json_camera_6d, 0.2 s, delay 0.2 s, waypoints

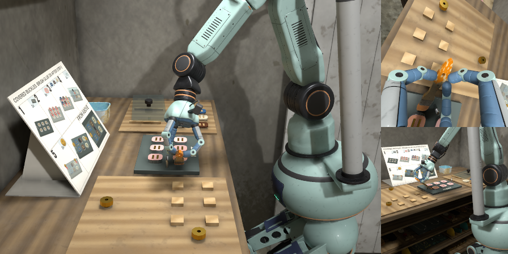R -39 78 1045, -14 96 -24, -99 -13 7, 17, tips 0 -23 132, 13 8 129, -6 9 129. Base. Camera 539, 3 -93 -36
{"arm": {"position": [-0.039, 0.078, 1.045], "rotation": [-0.032, -0.245, -0.969, -0.989, -0.130, 0.066], "gripper": 0.017, "thumb": [0.000, -0.023, 0.132], "index": [0.013, 0.008, 0.129], "middle": [-0.006, 0.009, 0.129]}, "base": [0.000, 0.000, 0.000]}

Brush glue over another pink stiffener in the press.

{"arm": {"position": [-0.034, 0.061, 1.036], "rotation": [-0.031, -0.246, -0.969, -0.989, -0.132, 0.065], "gripper": 0.002, "thumb": [0.000, -0.007, 0.123], "index": [0.011, -0.002, 0.125], "middle": [-0.008, -0.006, 0.124]}, "base": [-0.001, 0.000, 0.000]}
